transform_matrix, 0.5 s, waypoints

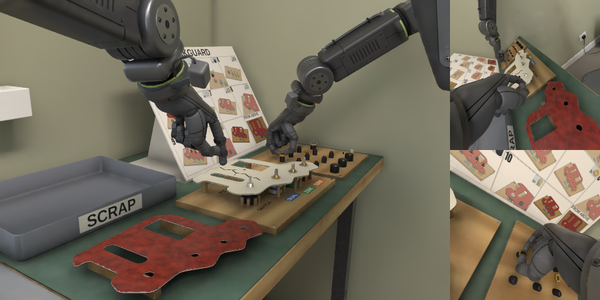R 587 -188 9, -20 2 -98, 97 11 -20, 3, tips 15 27 90, 16 48 92, 5 38 52, -8 36 47, -18 35 43. L 385 178 104, -1 5 -100, -38 92 5, 0, tips 27 -66 80, 24 -92 102, 5 -33 54, -8 -32 50, -19 -32 46. Base. Camera -68 461 273, 78 -57 -26, -59 -81 1
right matrix: -0.107 0.973 -0.203 0.587 0.993 0.114 0.023 -0.188 0.046 -0.199 -0.979 0.009; gripper: 0.003; thumb: 0.015 0.027 0.090; index: 0.016 0.048 0.092; middle: 0.005 0.038 0.052; ring: -0.008 0.036 0.047; little: -0.018 0.035 0.043
left matrix: -0.924 -0.382 -0.011 0.385 -0.382 0.923 0.053 0.178 -0.010 0.053 -0.999 0.104; gripper: 0.000; thumb: 0.027 -0.066 0.080; index: 0.024 -0.092 0.102; middle: 0.005 -0.033 0.054; ring: -0.008 -0.032 0.050; little: -0.019 -0.032 0.046
base: 0.000 0.000 0.000

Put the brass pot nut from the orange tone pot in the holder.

right matrix: -0.106 0.972 -0.210 0.587 0.993 0.113 0.025 -0.188 0.048 -0.206 -0.977 0.005; gripper: 0.000; thumb: 0.016 0.033 0.087; index: 0.016 0.045 0.091; middle: 0.005 0.038 0.053; ring: -0.008 0.036 0.046
left matrix: -0.924 -0.382 -0.011 0.384 -0.382 0.923 0.053 0.177 -0.010 0.053 -0.999 0.104; ring: -0.008 -0.032 0.049; little: -0.018 -0.032 0.046
